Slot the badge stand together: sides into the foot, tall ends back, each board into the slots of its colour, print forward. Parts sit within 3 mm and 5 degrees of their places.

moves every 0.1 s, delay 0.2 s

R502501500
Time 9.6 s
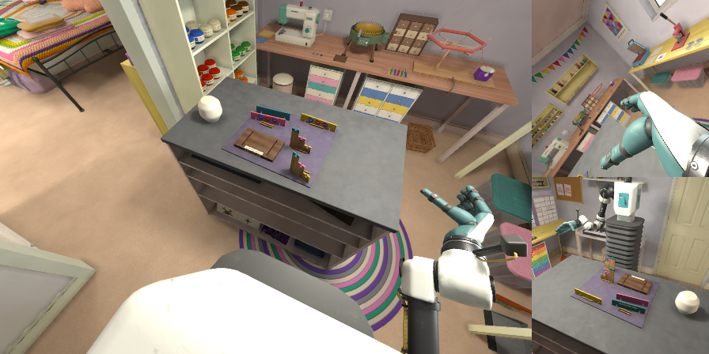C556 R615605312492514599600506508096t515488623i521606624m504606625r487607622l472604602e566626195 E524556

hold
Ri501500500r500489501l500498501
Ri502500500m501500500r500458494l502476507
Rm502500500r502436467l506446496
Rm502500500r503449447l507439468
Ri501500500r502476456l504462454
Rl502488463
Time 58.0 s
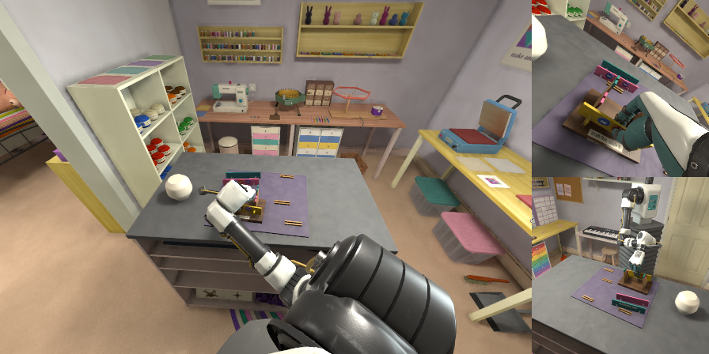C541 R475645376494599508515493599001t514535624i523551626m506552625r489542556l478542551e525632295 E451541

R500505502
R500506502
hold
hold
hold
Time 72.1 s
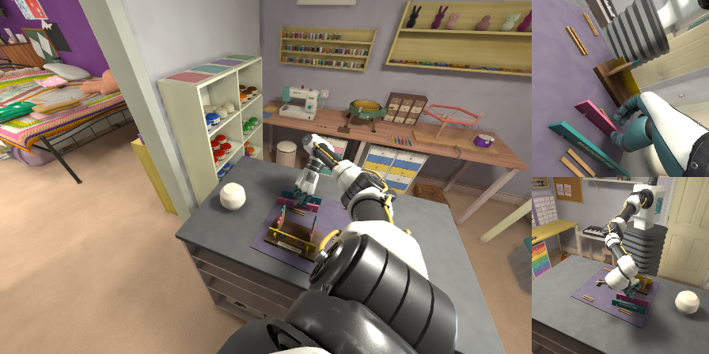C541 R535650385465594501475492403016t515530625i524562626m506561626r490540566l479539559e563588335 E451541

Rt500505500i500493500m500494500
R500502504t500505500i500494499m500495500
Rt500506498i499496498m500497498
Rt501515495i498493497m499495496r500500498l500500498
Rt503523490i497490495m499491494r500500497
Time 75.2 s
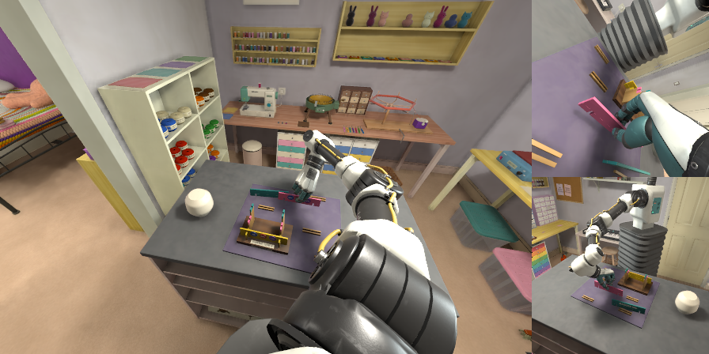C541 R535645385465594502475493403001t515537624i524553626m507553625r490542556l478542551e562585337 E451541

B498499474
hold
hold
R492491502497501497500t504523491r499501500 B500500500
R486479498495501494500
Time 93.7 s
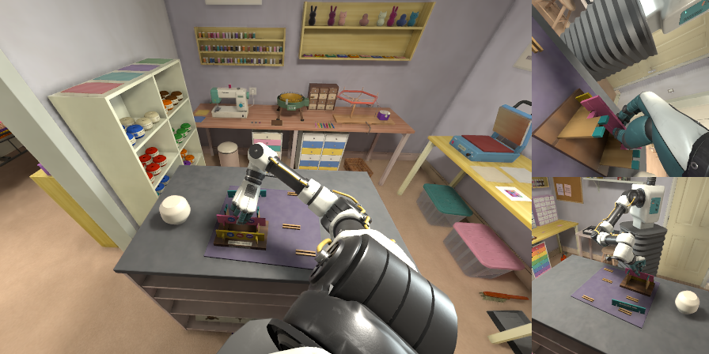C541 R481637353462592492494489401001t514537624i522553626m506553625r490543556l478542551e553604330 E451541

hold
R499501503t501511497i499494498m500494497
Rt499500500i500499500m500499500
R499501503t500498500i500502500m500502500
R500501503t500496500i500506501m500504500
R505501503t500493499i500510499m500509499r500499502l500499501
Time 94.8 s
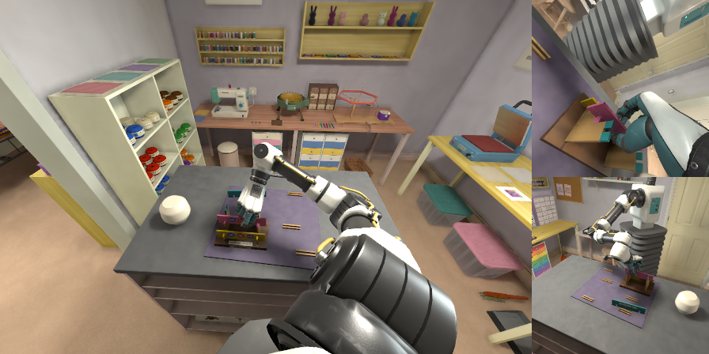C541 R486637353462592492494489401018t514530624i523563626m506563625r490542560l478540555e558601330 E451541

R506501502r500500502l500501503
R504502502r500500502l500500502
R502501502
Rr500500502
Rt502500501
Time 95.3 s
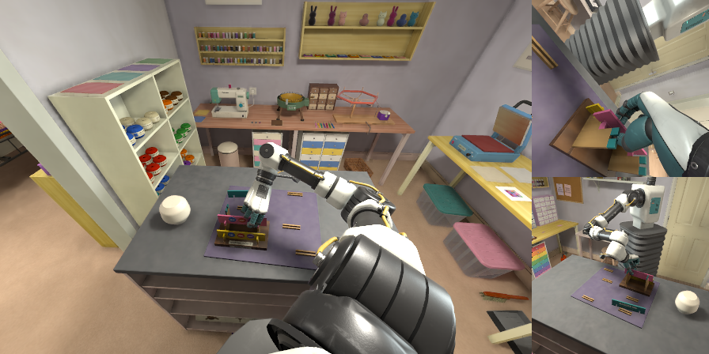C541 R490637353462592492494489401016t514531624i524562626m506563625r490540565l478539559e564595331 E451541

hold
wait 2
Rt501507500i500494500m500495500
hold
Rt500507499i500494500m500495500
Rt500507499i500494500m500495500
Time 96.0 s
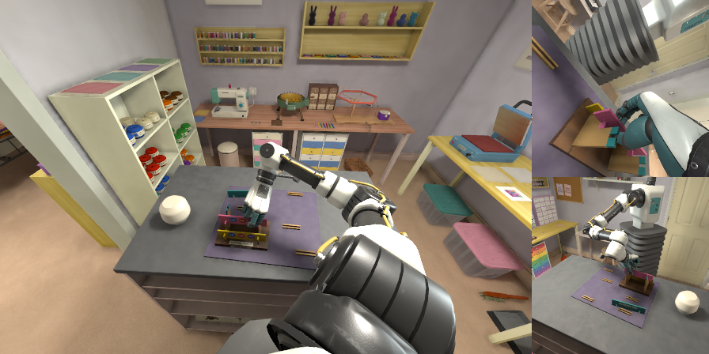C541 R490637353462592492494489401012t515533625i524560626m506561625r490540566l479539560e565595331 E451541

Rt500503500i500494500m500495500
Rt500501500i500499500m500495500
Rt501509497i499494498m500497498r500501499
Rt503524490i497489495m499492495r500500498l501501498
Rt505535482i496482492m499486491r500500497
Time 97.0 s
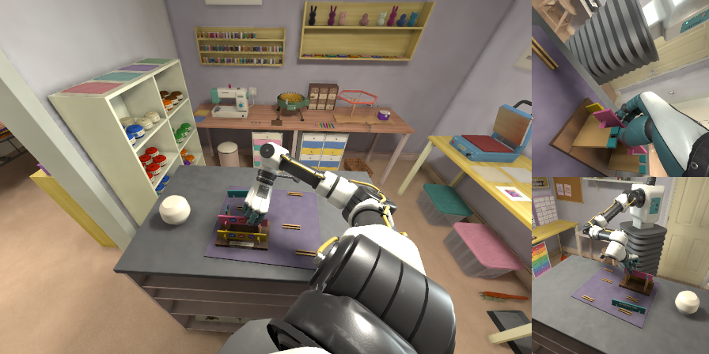C541 R490637353462592492494489401000t514539624i525554626m502555625r490540562l479539556e565595331 E451541

R500502502501500504500t506535481i495481490m503484490l501501498
R501503502501500507500r500501497l500501498
R501504502500500509500m497485491l500500498
R501504502500500509500
R501505502501501509500t506534482i497480491m499484491r499501499l500501499
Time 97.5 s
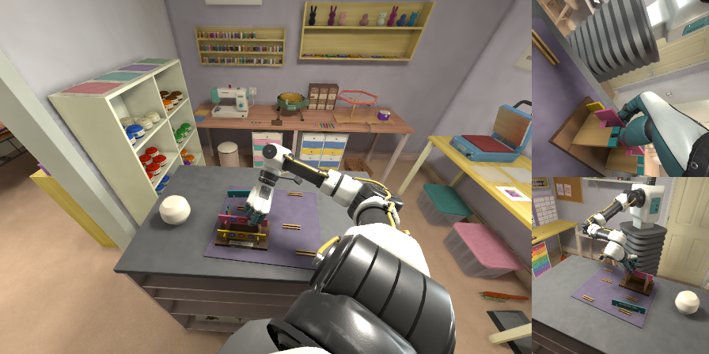C541 R491637353456589493495490401000t514539624i522555625m505555625r490540558l479541553e567592331 E451541

R500505503501501509500
R500505503500500507500
Rr500501499l500501499
R499506503
hold
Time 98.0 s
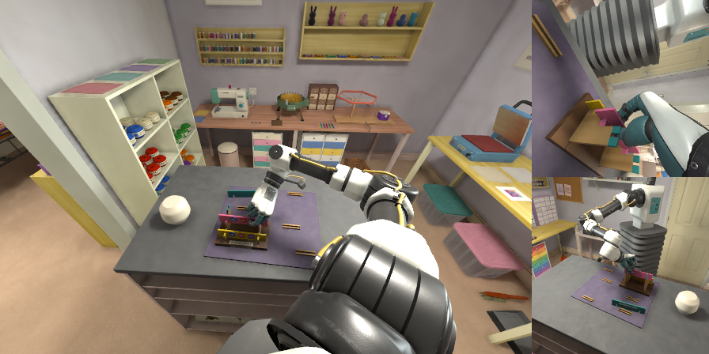C541 R491637353445583494496491400000t515539624i525554626m510555625r490541557l478542552e572585332 E451541

hold
R498506503499500503500
R497506503499500504500
R497506504500500505500i495481491m495483490r500501500
R496507504500500505500
hold
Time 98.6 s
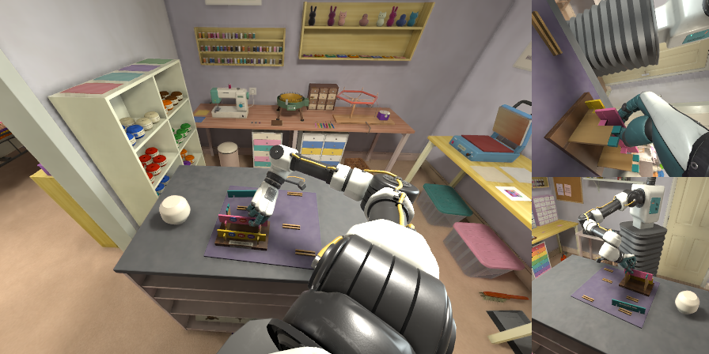C541 R490637353443582494497490401000t515540624i525554626m510555625r490542556l478542551e573584332 E451541

hold
Ri499479490
hold
hold
R498504503499501499500i495482491m497482489
R498504503499501497500
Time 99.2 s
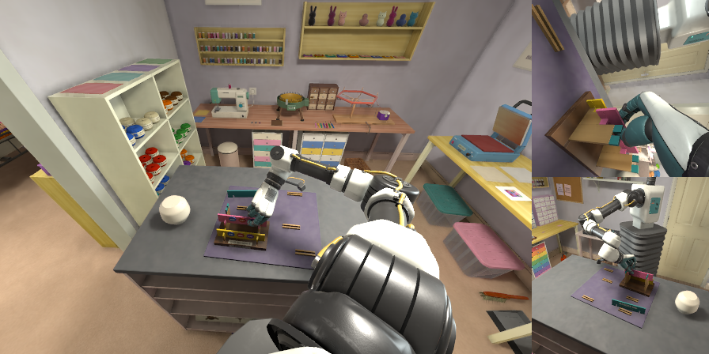C541 R490638353440580494497491400000t515540624i525555626m507555625r490543556l478542551e573585331 E451541

R498504503499500496500
R497504503498500494500
R496503503498500491500
R496502503498500489500
R497501503499500492500
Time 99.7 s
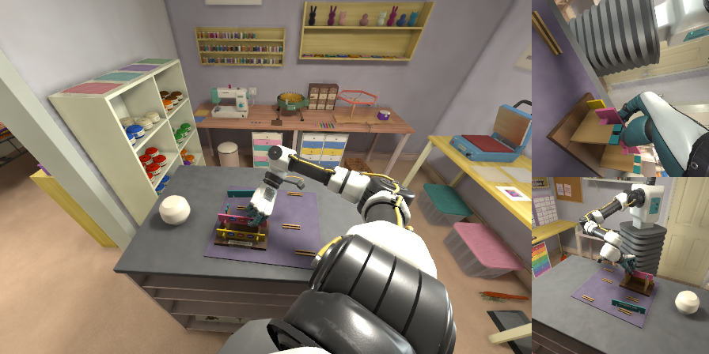C541 R490638353446584494496490401000t515540624i522555626m508555625r490543556l478542551e571588331 E451541

hold
R499502502t503530485i497482493m497484491
Rt502524490i498486495m497487493r500501499
Rt502518493i500488496m498490495
Rt502506498i502495498m501496498r499500500
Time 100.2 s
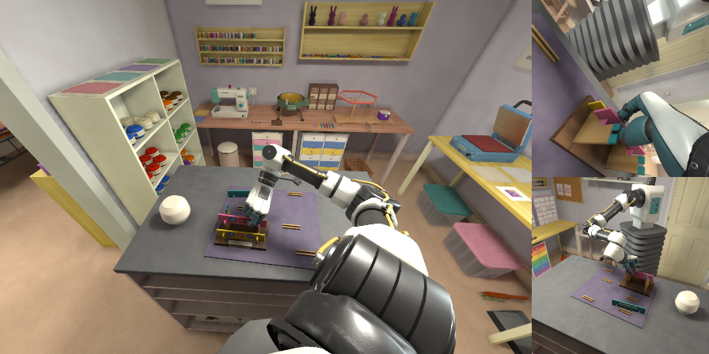C541 R490638353455589493495489401000t515540624i521555626m507555625r490543556l478542551e566593331 E451541

R497501503t501499500i500501500m502501500r500499500
R497501503t500498500i500503500m501503500
R494501503500500499500t500496500i500505500m501505500
R486500503500501497500t500493500i500507499m500507500r500498503l500498503
R477499504501502496500i500505499m500505500r500498506l500499503
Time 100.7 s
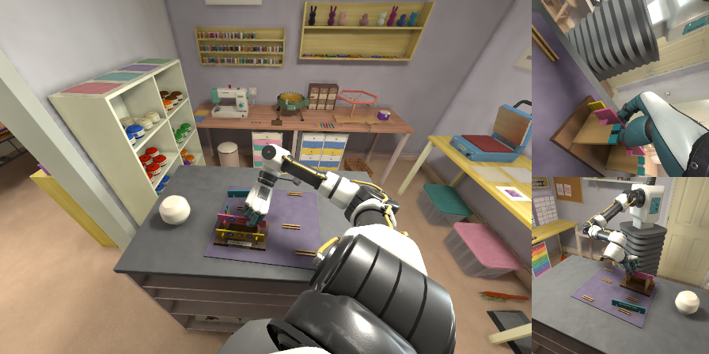C541 R489638353456589493495489401005t515537624i522557626m507557625r490542556l478542551e566594331 E451541

R472499505502502495500t500497500i501502499m499502500r500499505l501498506
R470499505502501494500i501500500r500500503l501499503
R475499504501501495500r500500502l501498504
R483499503501501496500r500500502
R493500503r500500502l500499502
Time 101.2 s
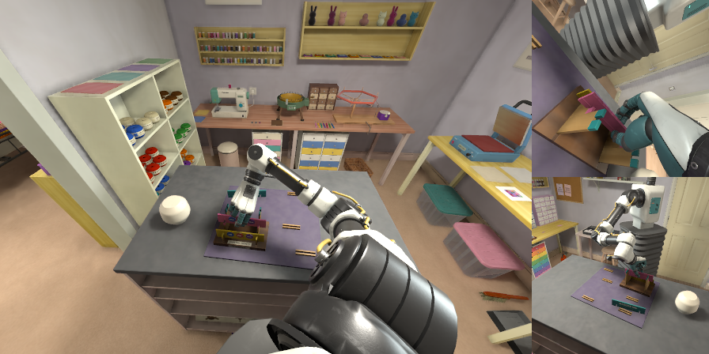C541 R478638354462592495492492401016t515531624i523562625m507563625r490541561l479540556e550606329 E451541

Rr500500502l500500502
Rr500500502
Rr500500502
hold
hold
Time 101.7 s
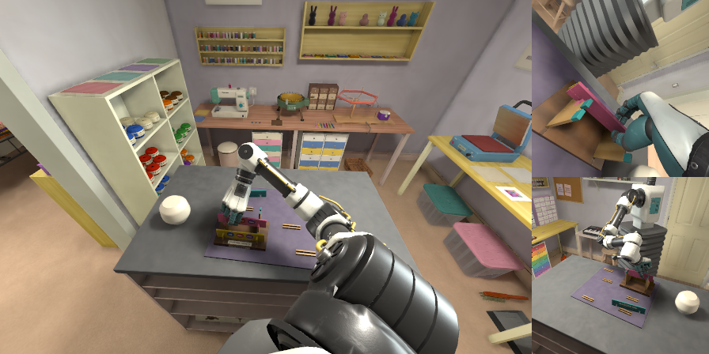C541 R474637355466594496491493401016t515531624i523562625m507563625r490540564l479539559e544609329 E451541

hold
R499502501
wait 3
Rt500505500i500495500m500496500
R500501503
Rt500505500i500495500m500495500
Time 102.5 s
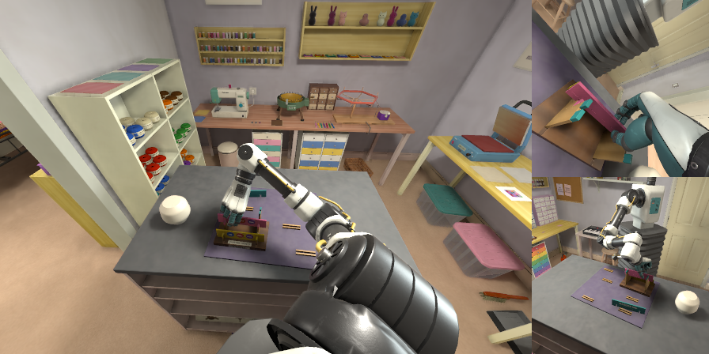C541 R474638354465594496491493401016t515531624i523562625m507563625r490540566l479539559e543609329 E451541

Rt500505500i500494500m500495500
Rt500503500i500495500m500495500
Rt500499500i500494500m500495500
Rt501508497i499496498m499498498
Rt502522491i498490495m499492495r500500498l500501498
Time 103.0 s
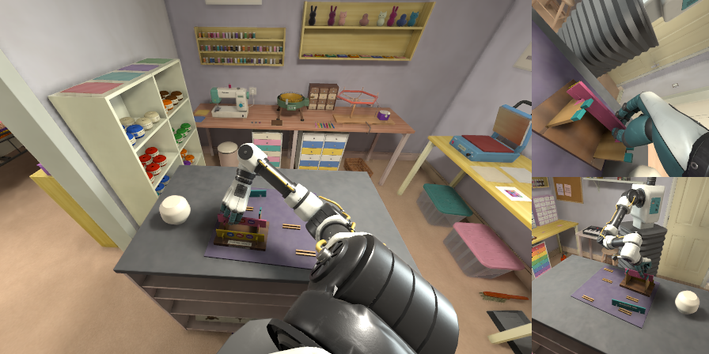C541 R474638354465594496491493401004t515536625i524555626m507556625r490540566l479539559e543609329 E451541

Rt504535483i496486492m499487492r500500497l501500497
Rt505536482i496483492m499485492l501501497
Rt505534482r500500497l501501497
Rr500500497
Rm498485491l500500498
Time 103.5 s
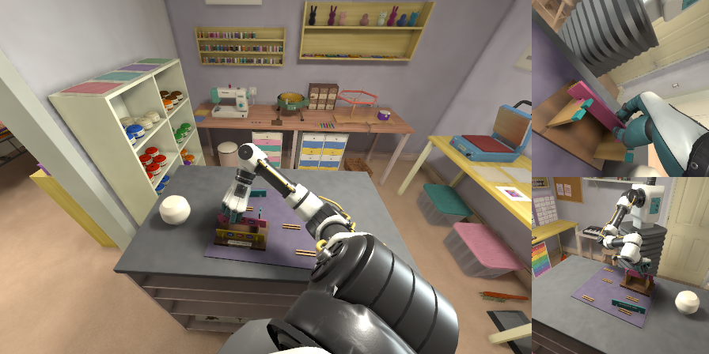C541 R474638354465594496491493401000t515539624i525554625m508555624r490540563l479539557e543609329 E451541

Rr500500497l500500498
R500502502
R499503502500500499500i491484492r500501497l500501498
R498505502499500498500
R497506502499500497500
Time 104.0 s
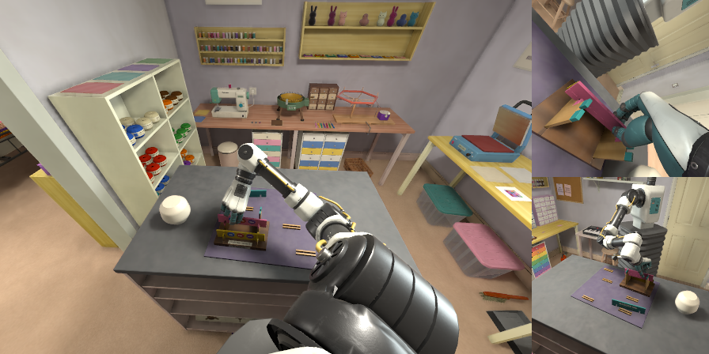C541 R474638354465594496491493401000t516539624i528552625m509555624r490540559l479540553e544609329 E451541

R497506502t505534482m496485492r499501499l500501499
R498505502
hold
Ri491483491m503484491r500501499l500500499
hold
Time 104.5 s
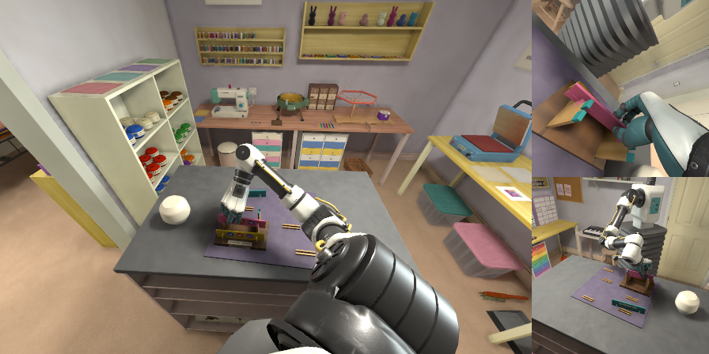C541 R473638355468595496490493401000t515539624i528552625m501555624r490542557l478542552e541610329 E451541

R499504502
R500503502m497485492
R501503502
R501503503
R501504503
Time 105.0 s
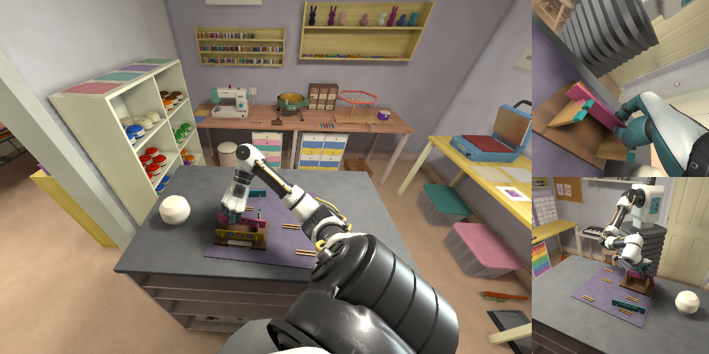C541 R473639355468595496491493401000t515539624i525553625m510555624r490543556l478542551e541610329 E451541

R500505502
R500506501t508533483
hold
hold
hold
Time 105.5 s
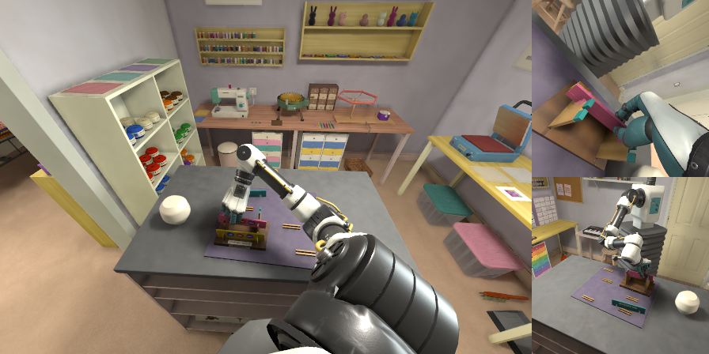C541 R474639355468595496491493401000t514540624i524553625m509555625r490543556l478542551e541610329 E451541

R499507501
R499509501
R500510501t509533483m496484491
R500512501
Rt505533483i496484493m497485492
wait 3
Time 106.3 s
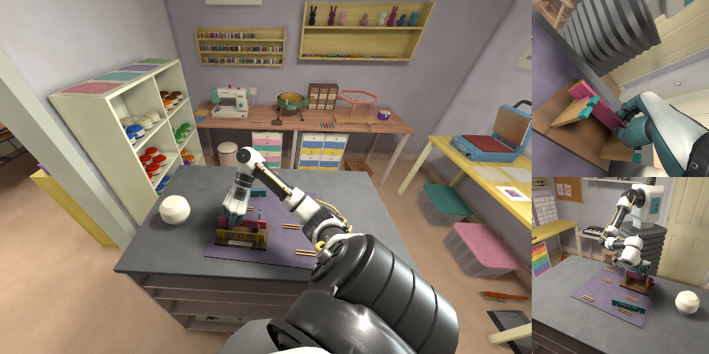C541 R474641354468595496490492401000t514539624i527553625m505555625r490543556l478542551e541611327 E451541

R499503502
R497503503i491484492
R497506503
R497508502
R498509501t508532483i498482491m500483490
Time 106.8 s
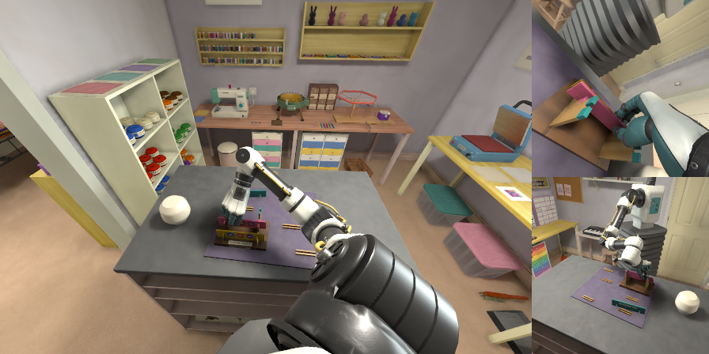C541 R474641355468595496490492401000t513540623i524554625m505555625r490543556l478542551e540611328 E451541

R498510502
R498511502
R499510502t507532483i497483492m498484491
R500506501
R500502501
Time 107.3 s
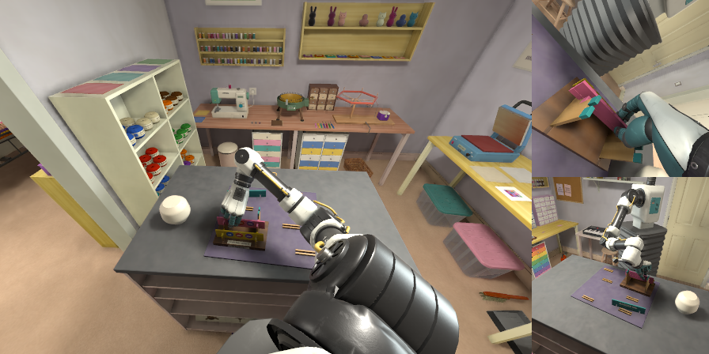C541 R473642355468595496491493401000t513540623i523553625m507555625r490543556l478542551e539612328 E451541

R500498501
R501496501
R501496501
hold
R499499502
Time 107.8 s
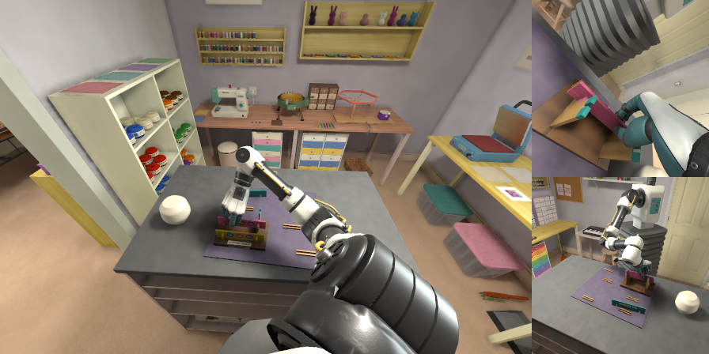C541 R474641354468595496490492401000t514540623i525554625m509556625r490543556l478542551e541611327 E451541

hold
hold
hold
R500501503
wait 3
R500503502
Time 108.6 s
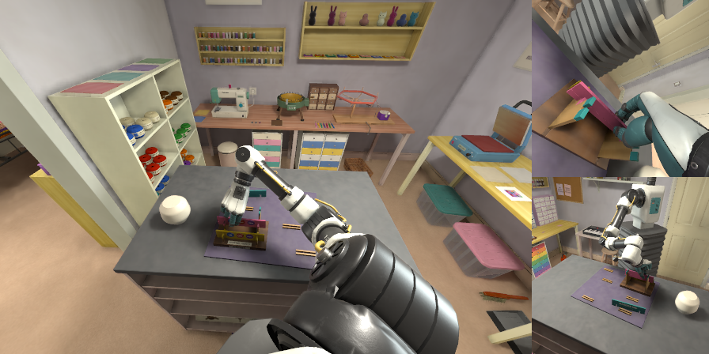C541 R474640355468595496490492401000t514540623i525554625m509556625r490543556l478542551e541611328 E451541

R500506502
R499509502
R498509502
R498509502
R498511502
R498511502
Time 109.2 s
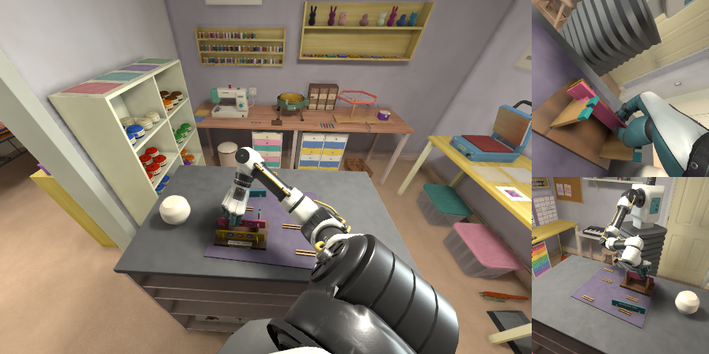C541 R473642355468595496490493401000t514540623i525554625m509556625r490543556l478542551e540612328 E451541

hold
R499508502
R499504502
R499503502
R499502502
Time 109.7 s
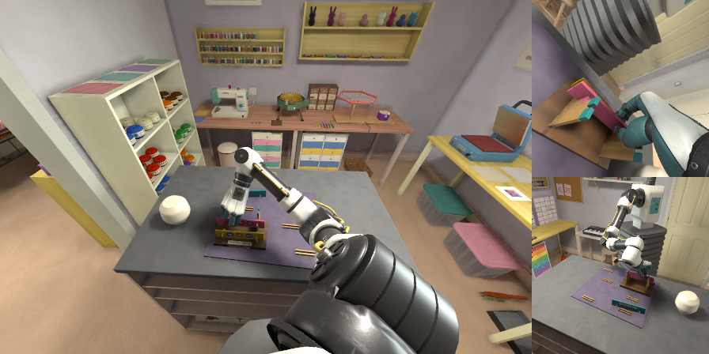C541 R473642355468595496491493401000t514540623i525554625m509556625r490543556l478542551e539612328 E451541

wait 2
Rt503517493i497491496m498492496
R499502502t500501500i500500501m500499500
Rt500498500i500502500m500502500
Rt500496500i500504500m500504500
R499502501t500490500i501511499m500510499r500499502l500499501
Rt501483500i499514499m499514499r500497503l501497503
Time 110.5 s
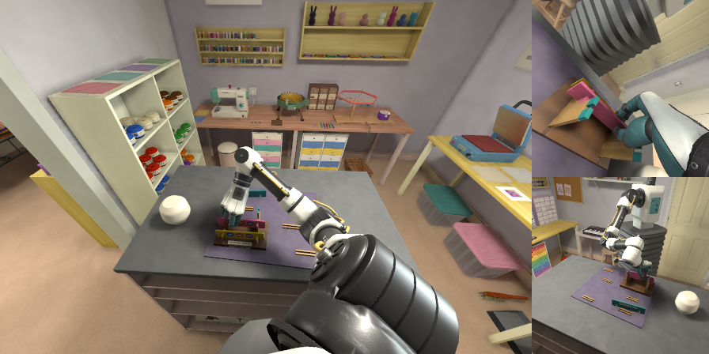C541 R473642355468595496490493401004t514538624i525556626m509558625r490543556l478542551e539612327 E451541

Rt501488501m498510500r500498506l501498505
Ri499506500m498504501r500499504
Ri499501501l500500502
Rm499499500r500500502l500501503
Rr500500502
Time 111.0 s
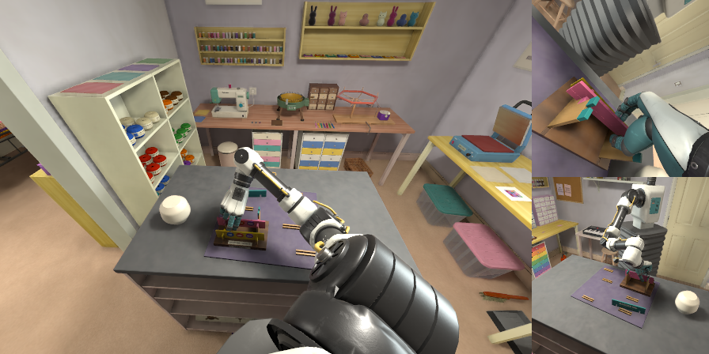C541 R473642355468595496491492401032t515523624i524570625m507571625r490540561l478539556e539612327 E451541

R500500502r500500502
R501494502r500500502l500500501
R502486503r500500502
R502481504500503499500r500500502l500499501
R502480505499509498500
R501483506498514498500
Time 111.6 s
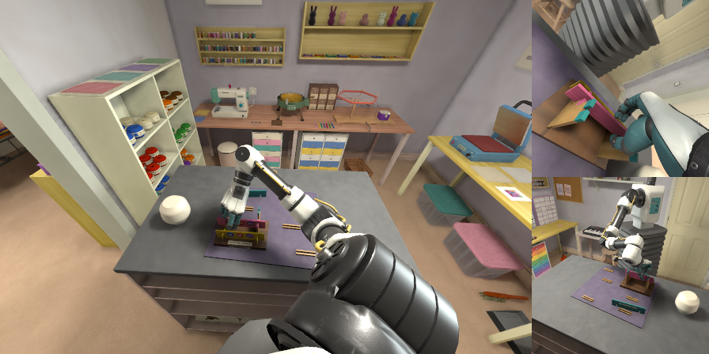C541 R473639355468595496491493401031t515523624i523570626m507570625r490540564l478540558e541610328 E451541

R501488508497517499500l501500501
R501492509498518499500
R501493511498518499500
R500494511498518499500
R500495512497518499500
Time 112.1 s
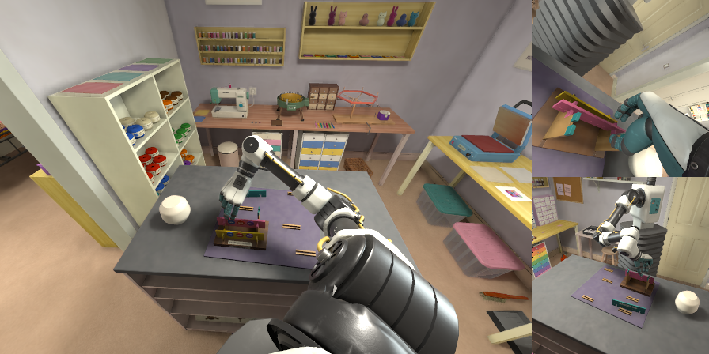C541 R474630357471596501466491406031t515523624i523570626m507570625r490540566l479539560e550603332 E451541

R500497513497518499500
R500498513498518499500
R500499513498519499500
R501499513498519499500
R500499514498518500500
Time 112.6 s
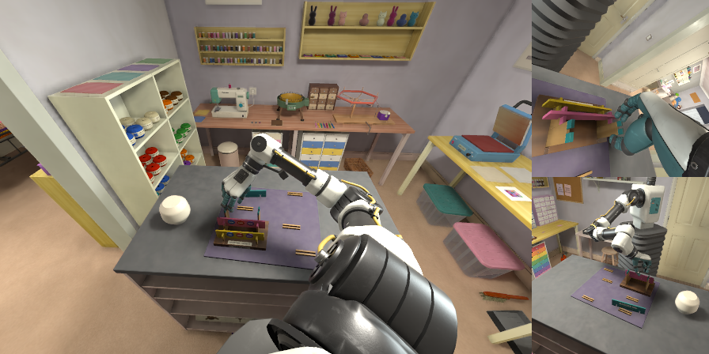C541 R475628363474596506437488423031t515523624i523570626m507570625r490540566l479539560e559597333 E451541

R500500514498518500500
R500501514498518500500
R500501514498518499500
R500502514498518499500
R499502514498518500500
